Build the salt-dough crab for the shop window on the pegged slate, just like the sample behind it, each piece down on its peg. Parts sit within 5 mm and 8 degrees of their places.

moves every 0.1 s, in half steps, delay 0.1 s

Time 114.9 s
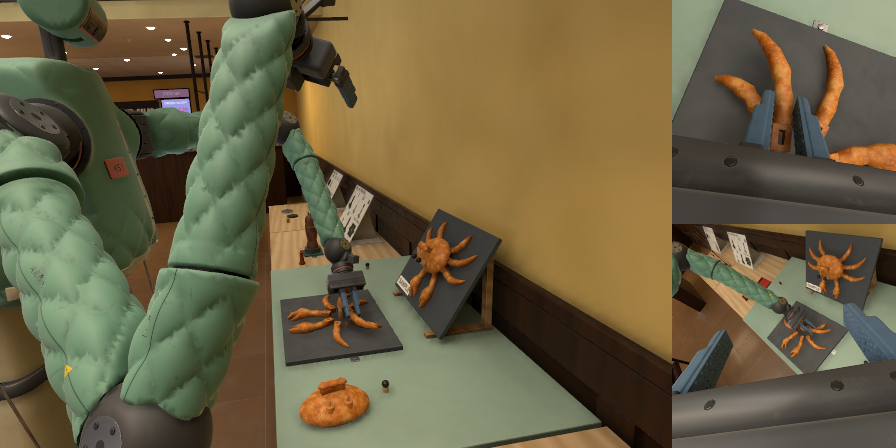C513 R496488440527545585584532456110e448570337 L506638529516571432403499475020e452503636

L488504484
hold
L497500500
hold
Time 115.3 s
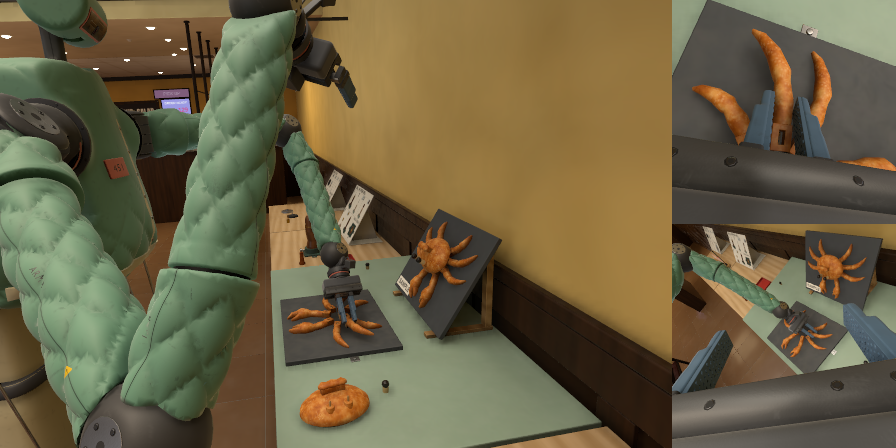C513 R496488440527545585584532456110e448570337 L503640525516571432403499475020e453505634

L498500501
L498500501
hold
hold
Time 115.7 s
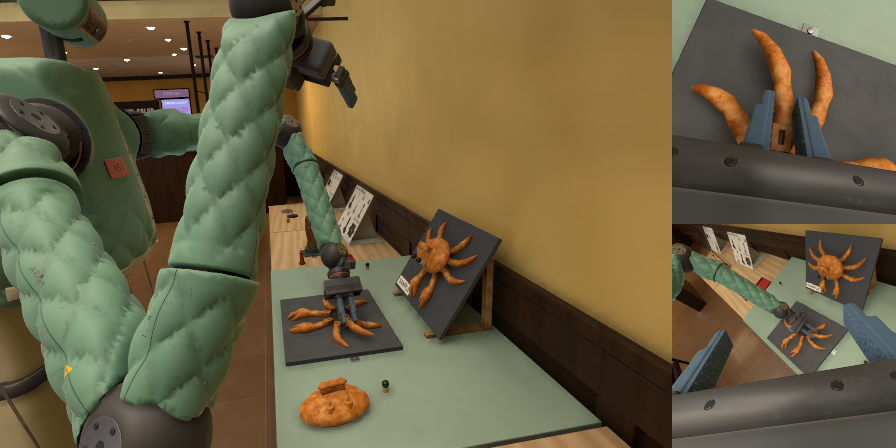C513 R496488440527545585584532456110e448570337 L503640525516571432403499475020e453505634

hold
L498498501499500498500
hold
L498502504
L497506502
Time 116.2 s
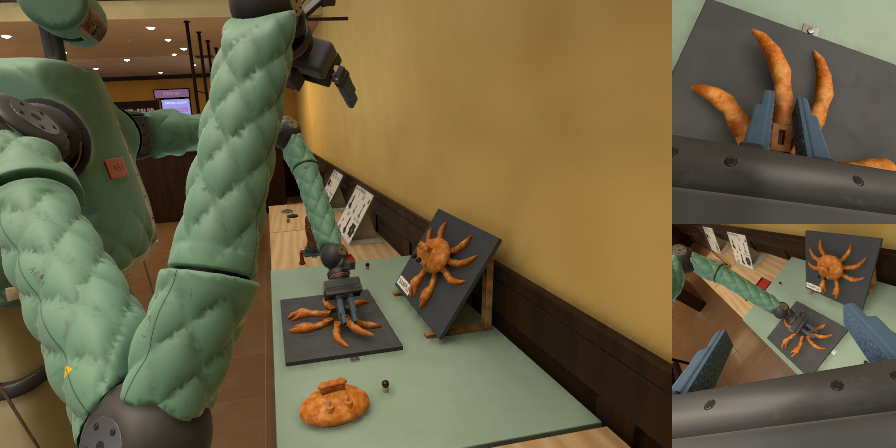C513 R496488440527545585584532456110e448570337 L503641524517571431403499475020e452506635

L498508501
L498510501
L498512501
L500512503
